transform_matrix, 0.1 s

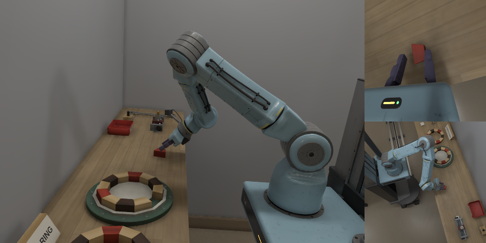R 450 -323 898, 72 -15 -68, -19 -98 1, 40. Camera 426 729 1315, -3 -96 -29, -100 1 8
matrix: 0.671 -0.194 0.716 0.450 -0.128 -0.981 -0.146 -0.323 0.730 0.007 -0.683 0.898; gripper: 0.040

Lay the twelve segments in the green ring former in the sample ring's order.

matrix: 0.671 -0.194 0.716 0.459 -0.127 -0.981 -0.147 -0.324 0.731 0.007 -0.683 0.884
